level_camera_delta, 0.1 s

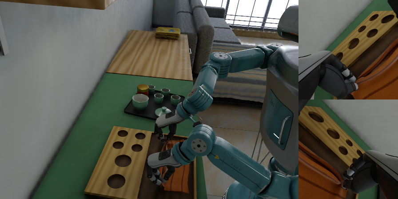R 94 623 719, 0 100 1, -99 0 15, 0, tips 11 37 124, 22 46 124, 4 51 126. L 67 622 530, 2 100 0, 99 -1 -14, 0, tips 16 -29 123, 21 -44 124, 5 -43 124. Base. Camera 659, 3 52 85, 100 -6 0

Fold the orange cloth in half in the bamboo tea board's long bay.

R491503502500500501500t506517493i499496497m501499498 L491504501500500501500t500482496i499502498m499495500
